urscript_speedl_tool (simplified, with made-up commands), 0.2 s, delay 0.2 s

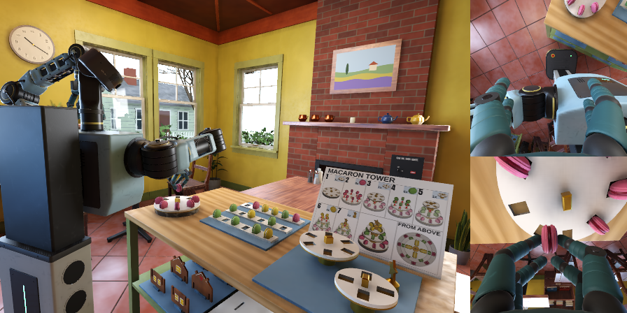R -294 339 1253, -24 94 23, -69 0 -72, 18, tips 19 -16 130, 19 18 131, -19 11 128, -19 -10 128. L -566 -2 949, 0 100 0, 94 0 -35, 112, tips 19 66 131, 19 -66 131, -19 -66 131, -19 66 131. Base. Camera 451, 0 14 99, 100 -3 0

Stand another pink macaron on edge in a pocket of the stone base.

right: speedl(in_tool([-0.012, 0.021, 0.062, -0.02, 0.00, -0.05]), a=5)
right: rq_move(248)
right: set_thumb([0.000, 0.000, 0.000])
right: set_index([0.000, 0.000, 0.000])
right: set_middle([0.000, 0.000, 0.000])
right: set_ring([0.000, 0.000, 0.000])
left: speedl(in_tool([0.000, -0.003, 0.000, 0.00, 0.00, 0.00]), a=5)
left: rq_move(0)
left: set_thumb([0.000, 0.000, 0.000])
left: set_index([0.000, 0.000, 0.000])
left: set_middle([0.000, 0.000, 0.000])
left: set_ring([0.000, 0.000, 0.000])
set_base([0.000, 0.000, 0.00])
